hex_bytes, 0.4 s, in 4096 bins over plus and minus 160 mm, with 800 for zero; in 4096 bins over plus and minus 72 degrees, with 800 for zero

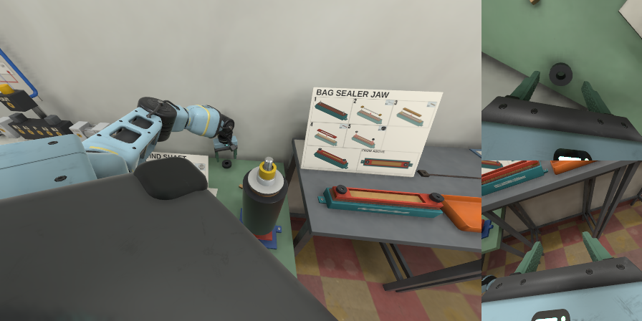R 555 421 -167, 19 57 80, 98 -2 -22, 78. L -76 592 613, -1 100 -1, -96 -1 -26, 82. Base. Head 46 45. Camera 661, 0 71 71, 100 0 0

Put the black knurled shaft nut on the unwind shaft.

8008008008008008004AC7D17F894B8057EB7F3415800800800800800
